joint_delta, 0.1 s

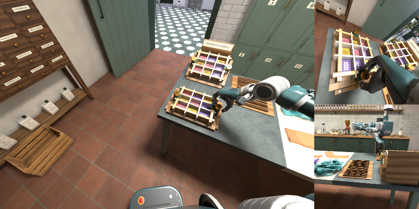R joints 87 93 -96 114 87 -46 0, 454 -362 92, -3 0 -100, 93 37 -3, 39, tips 15 20 125, 24 73 125, 6 74 125, -10 41 65, -22 39 59. Torso joints 640. Base. Camera 127 -13 555, 63 -6 -78, -10 -99 0

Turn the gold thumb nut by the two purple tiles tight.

R493472510415716455142501t500500500i500500500m500501500r500500500l500500500
